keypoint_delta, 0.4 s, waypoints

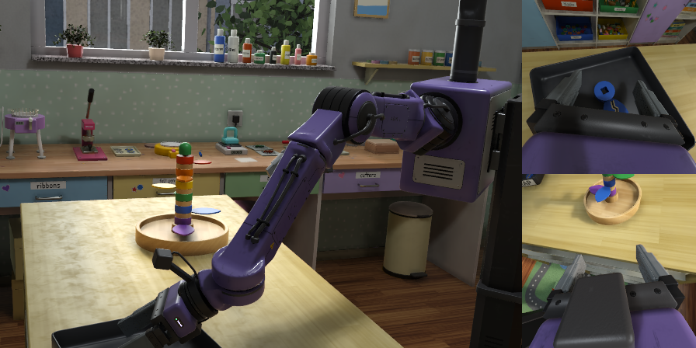R 85 404 1721, -62 57 -53, -65 0 76, 94. L -183 489 907, -82 57 -2, -3 -1 100, 94. Camera 543, 1 23 97, 100 -6 0

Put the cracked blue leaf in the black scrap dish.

R500500501 L544427534499499500499499500
